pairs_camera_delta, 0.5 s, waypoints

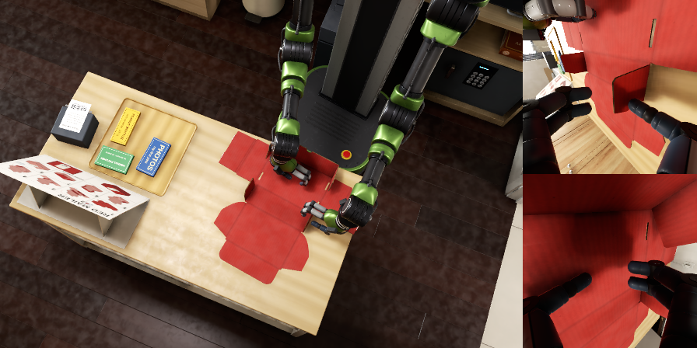R 127 23 1851, 46 56 69, 74 19 -65, 45, tips 0 -32 130, 12 30 130, -12 30 130. L 153 144 1755, -74 -6 67, 48 66 58, 46, tips 0 32 130, 12 -30 130, -12 -30 130. Base. Camera 2548, 1 -32 -95

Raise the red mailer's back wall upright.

R: position x=-1 y=+1 z=+10 rotation rx=-0.2 ry=+0.8 rz=-0.4 grip=+15 thumb thumb_x=+0 thumb_y=-18 thumb_z=+5 index index_x=+0 index_y=+1 index_z=+1 middle middle_x=+0 middle_y=+1 middle_z=+1 | L: position x=-44 y=+27 z=+3 rotation rx=-2.8 ry=-5.9 rz=+3.1 grip=-1 thumb thumb_x=+0 thumb_y=-1 thumb_z=-1 index index_x=+0 index_y=+0 index_z=+0 middle middle_x=+0 middle_y=+0 middle_z=+0 | base forward=+0 left=+0 turn_left=+0.0
